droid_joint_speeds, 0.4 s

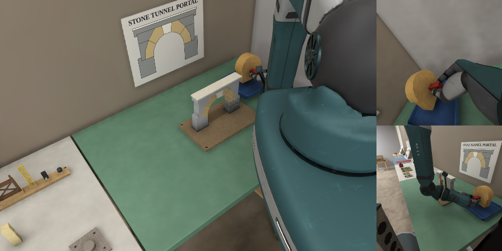R joints 102 86 92 -72 80, -28 -607 62, 43 -84 -33, -89 -45 -4, 2, tips 15 35 123, 16 59 125, 6 45 63. Torso joints 869. Base. Camera 255 247 655, -3 -73 -69, -99 9 -5

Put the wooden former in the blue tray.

[0.00, 0.13, -0.14, 0.02, -0.01, 1.00, 0.000, 0.000, 0.000, 0.000, 0.000, 0.000, 0.000, 0.000, 0.000, 0.000, 0.000, 0.000, 0.000]
